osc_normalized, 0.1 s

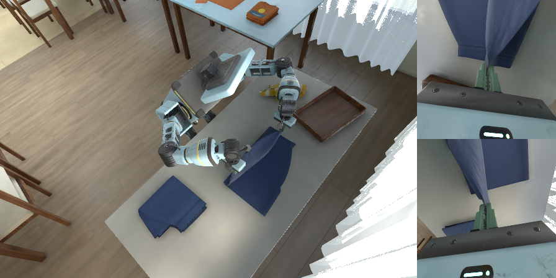R 571 -277 237, 5 0 -100, 100 1 5, 3. L 568 148 124, -1 0 -100, -100 0 1, 4. Base. Camera 944 -662 1404, -43 32 -84, 72 69 -11

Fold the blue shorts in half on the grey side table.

[0.000, 0.000, 0.000, 0.000, 0.000, 0.000, 1.00, 0.000, 0.000, 0.000, 0.000, 0.000, 0.000, 1.00, -0.009, 0.000, 0.000]
